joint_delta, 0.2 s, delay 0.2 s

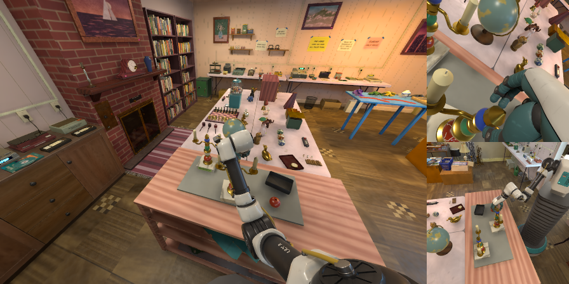R joints 29 11 103 -12 -101 31, 519 -348 1062, 1 1 -100, 78 -63 0, 35, tips 15 22 125, 24 72 126, 6 71 125, -10 40 66, -21 39 60. Torso joints 436. Base. Camera 74 -37 1556, 75 -31 -58, -38 -93 0

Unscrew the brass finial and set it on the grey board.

R600413295230390851487t500507500i500492500m500495500r500500499l501500500 B500500500
